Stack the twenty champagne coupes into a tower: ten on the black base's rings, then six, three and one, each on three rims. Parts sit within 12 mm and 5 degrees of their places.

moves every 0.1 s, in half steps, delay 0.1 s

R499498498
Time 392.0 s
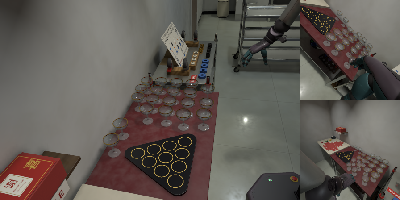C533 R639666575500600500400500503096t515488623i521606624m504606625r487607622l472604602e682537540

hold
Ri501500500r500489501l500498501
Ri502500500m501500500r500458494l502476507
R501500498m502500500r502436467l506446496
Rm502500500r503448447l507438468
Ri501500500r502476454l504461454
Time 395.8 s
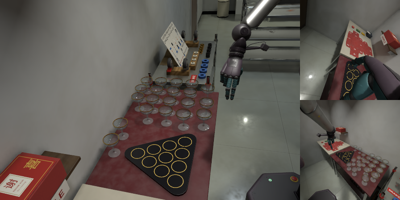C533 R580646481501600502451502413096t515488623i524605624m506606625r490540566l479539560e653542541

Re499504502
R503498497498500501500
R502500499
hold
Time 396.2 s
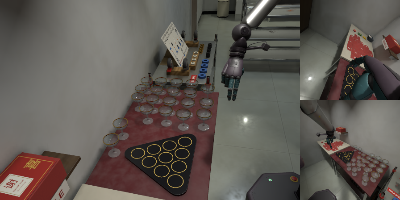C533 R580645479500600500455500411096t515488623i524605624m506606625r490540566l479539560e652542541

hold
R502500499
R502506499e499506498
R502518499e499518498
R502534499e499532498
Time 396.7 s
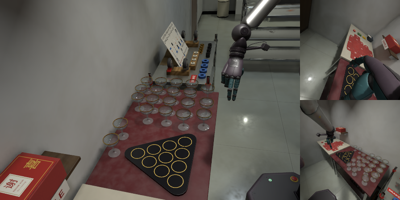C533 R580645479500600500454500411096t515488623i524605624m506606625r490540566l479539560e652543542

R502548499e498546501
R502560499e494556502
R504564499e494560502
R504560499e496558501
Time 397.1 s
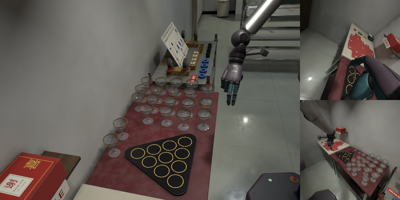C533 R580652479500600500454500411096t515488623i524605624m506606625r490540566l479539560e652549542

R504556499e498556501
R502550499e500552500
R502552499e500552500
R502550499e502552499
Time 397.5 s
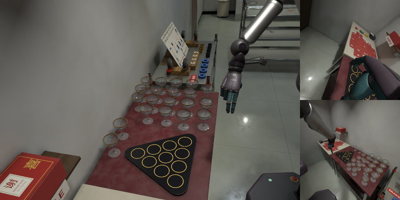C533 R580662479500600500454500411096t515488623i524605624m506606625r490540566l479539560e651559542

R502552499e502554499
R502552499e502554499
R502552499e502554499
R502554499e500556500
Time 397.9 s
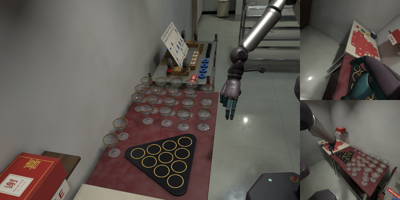C533 R580671479500600500454500411096t515488623i524605624m506606625r490540566l479539560e651568542

R502554499e500556500
R502554499e500556500
R502554499e500556500
R502554499e500554500
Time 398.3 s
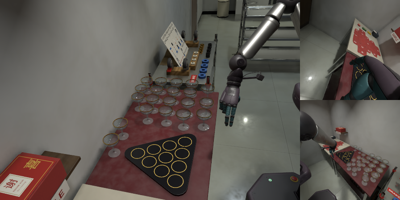C533 R580680479500600500454500411096t515488623i524605624m506606625r490540566l479539560e651577542

R502548499e504552499
R502536499e507544496
R502520499
hold
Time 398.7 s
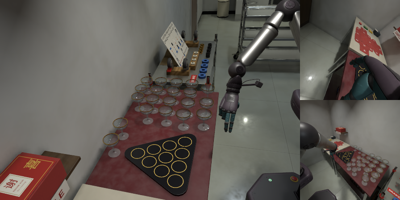C533 R580688479500600500454500411096t515488623i524605624m506606625r490540566l479539560e652586542

hold
hold
B501499499
B508497495
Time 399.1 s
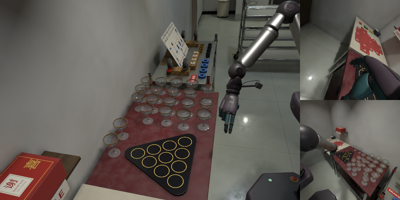C533 R580689479500600500454500411096t515488623i524605624m506606625r490540566l479539560e652587541

B520493487
R499502502 B534488478
B545483471
B553479466
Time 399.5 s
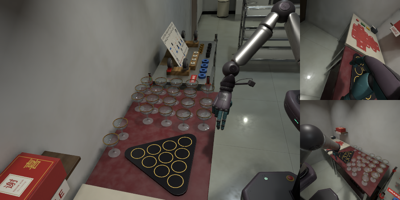C533 R571689488500600500450500413096t515488623i524605624m506606625r490540566l479539560e647587545

B557477463
B559476462
B558477462
B555479464
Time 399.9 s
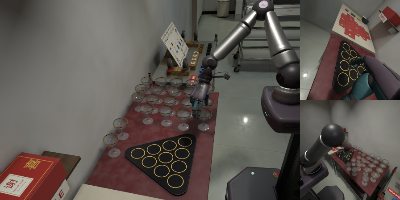C533 R549689512500600500441500419096t515488623i524605624m506606625r490540566l479539560e632587560

B548481468
B539485474
B527490482
B515495490
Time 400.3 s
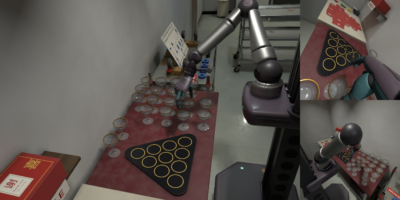C533 R533690533500600500434500425096t515488623i524605624m506606625r490540566l479539560e620587575

hold
hold
hold
hold
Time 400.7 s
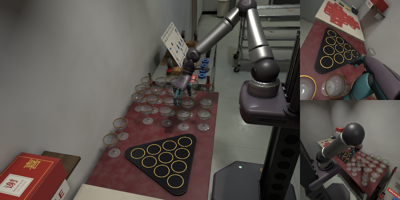C533 R532689535500600500434500425096t515488623i524605624m506606625r490540566l479539560e618587577

hold
hold
hold
hold
R502510499500496500500t500503501i500495501m500498500
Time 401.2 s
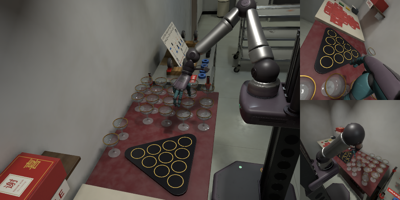C533 R532689535500600500434500425096t515488623i524605624m506606625r490540566l479539560e617587577

R500526500500492500500t500513504i500491503m500493501r500501498l500500498
R498556501500478500500t500505501i500495501m500498500r500501500l500500499
R497578502500466500500t500515503i500493502m500492501r500501498l500500498
R498580501500462500500t500501500i500501500m500499500r500500501l500500501
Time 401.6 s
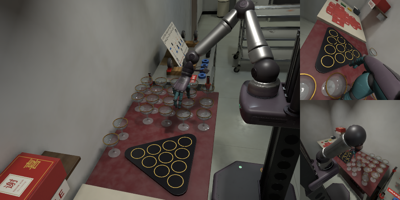C533 R532693535500600500437500422090t515496625i524599626m506602626r490540565l479539559e615590580

R500564500500464500500t500495499i500506498m500500499
R502538499m500503499
hold
R502504499501496502500
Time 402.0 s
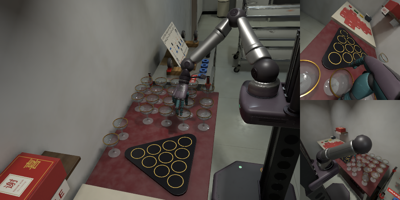C533 R531704535500600500453500412090t515494625i523598627m506601625r490540566l479539560e609602586

hold
R502498499
R502498499500500500500
R502506499t500497499i501506498m500503500
R502522499
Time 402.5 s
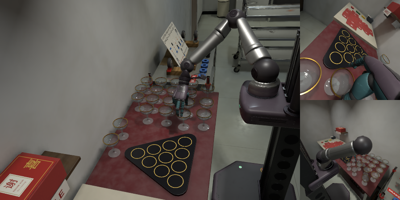C533 R531705535500600500455500411093t515492624i523598627m506602625r490540566l479539560e608603586

R502534499m500502500
R502540499
R502536499t500515501i500493499m500488500
R502526499
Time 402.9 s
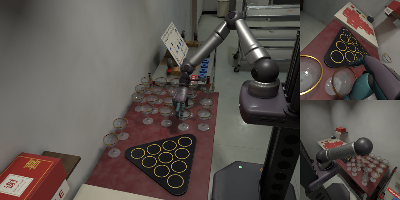C533 R531710535500600500455500411096t515489623i524599626m506604625r490540566l479539560e607605587

R502516499t500513500m500488500
Rt500499500i500506499m500493500
Rt500506501i500499501m500498500r500500499l500500499
Rt501515501i499495501m500495500r500500497l501500497
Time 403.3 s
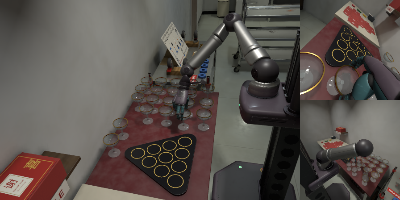C533 R531713535500600500455500411079t515500624i524595625m506593625r490540566l479539560e605608588

Rt501523500i499489501m500493499
Rt500520500m500491500r500500497
Rt500520499i499490500m500488499r500500497l501500498
Rl501500498
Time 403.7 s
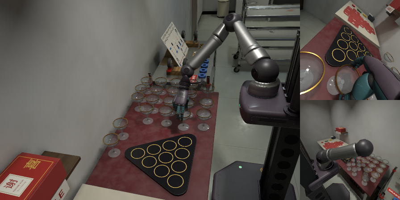C533 R531713535500600500455500411075t515503625i524594626m506593625r490540563l479539557e605608588

Rr500500497l500500498
Rr500500497l500500498
R502498499
R503498498t500520500i500491501r500501497l500501498
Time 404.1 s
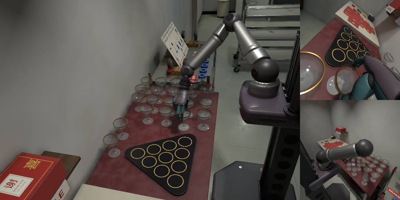C533 R531713535500600500455500411075t515503624i524593625m506592625r490540559l479539554e605608588

hold
hold
Ri499491501r499501499l500501499
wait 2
R501484497r500501499l500501499
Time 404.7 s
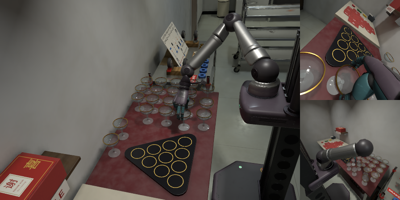C533 R532713535500600500455500411075t515503625i524593626m506592625r490542557l478541552e605608588

R500470496500498500500
R498452480500494500500
R493444460500490500500
R485448426500486500500
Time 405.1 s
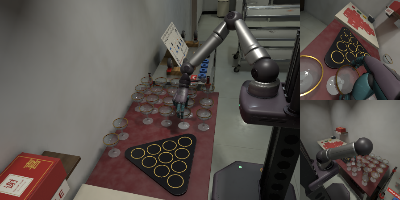C533 R531709534500600500457500410075t515503625i524593626m506592625r490542556l478542551e606605587

R479460396500482500500
R475474373500480500500
R475484364500480500500
R474490363500480500500
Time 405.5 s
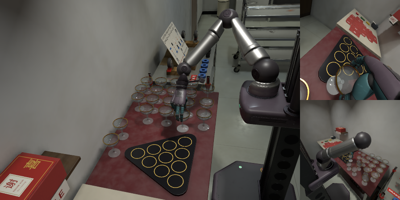C533 R528702518500600500466500406075t515503625i524593626m506592625r490542556l478542551e598600582

R473494361500480500500
R473496361500480500500
R473498361498480501500
R474500363498480501500
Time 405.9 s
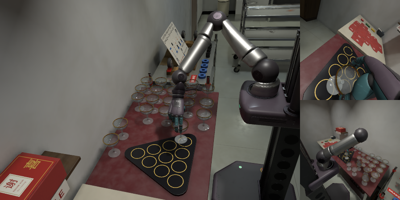C533 R523702495501600501477501403075t515503625i524593626m506592625r490542556l478542551e581599572

R474500363498482501500
R474502363500482500500
R473502361500480500500
R473504361500480500500
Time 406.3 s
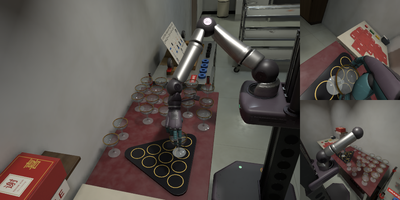C533 R518702472501600500487500401075t515503625i524593626m506592625r490542556l478542551e565600559

R472506364499480503500
R476506371499482503500
R478508383498482501500
R484508408498484501500
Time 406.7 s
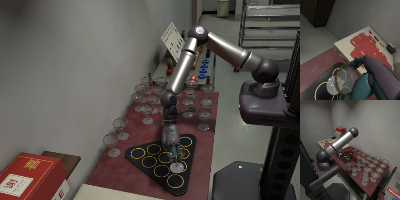C533 R513703450500600500499500400075t515503625i524593626m506592625r490542556l478542551e552605542

R489508437500488500500
R494504466
R499502487
R501500497498498501500
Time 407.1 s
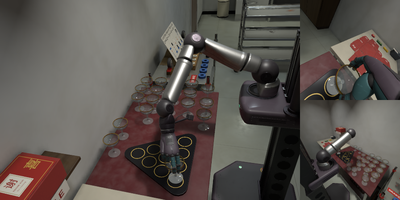C533 R511705439501600501505501400075t515503625i524593626m506592625r490542556l478542551e546609532

R501498502
hold
hold
R503506498499500503500
R504516495500500504500
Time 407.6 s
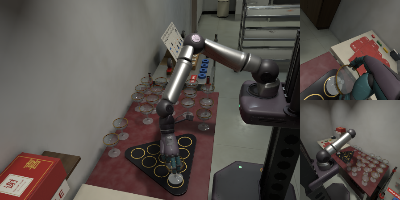C533 R511705439500600500506500400075t515503625i524593626m506592625r490542556l478542551e546610532

R504524495
R504524495499500503500
R503518498
R503512501t501515500i499493501m500491500r500501500
